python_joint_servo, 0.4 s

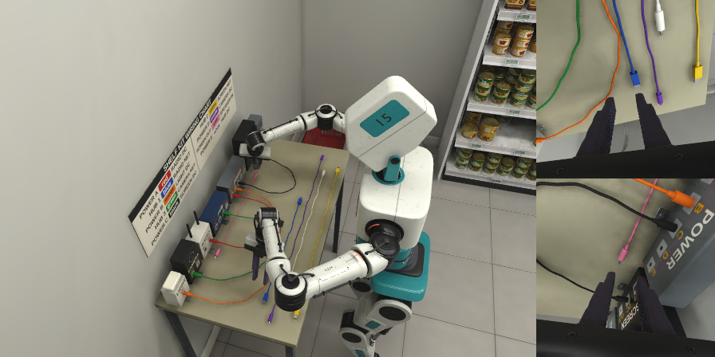R joints 92 21 -97 62 69 -90 120, 645 -253 98, 23 -38 -90, 96 24 15, 32. L joints 100 49 -102 113 82 -100 145, 431 295 101, 5 36 -93, -99 14 0, 32. Torso joints 370. Base. Camera 82 1013 1431, 26 -64 -72, -95 -31 -6
right.servo_j([1.610, 0.373, -1.701, 1.090, 1.204, -1.565, 2.093])
right.gripper.move(0.032)
left.servo_j([1.741, 0.847, -1.788, 1.973, 1.430, -1.751, 2.535])
left.gripper.move(0.032)
torso.move(0.370)
base.move(0.000, 0.000, 0.000)

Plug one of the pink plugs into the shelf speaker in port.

right.servo_j([1.583, 0.352, -1.703, 1.030, 1.185, -1.573, 2.177])
left.servo_j([1.703, 0.880, -1.802, 1.989, 1.427, -1.750, 2.658])
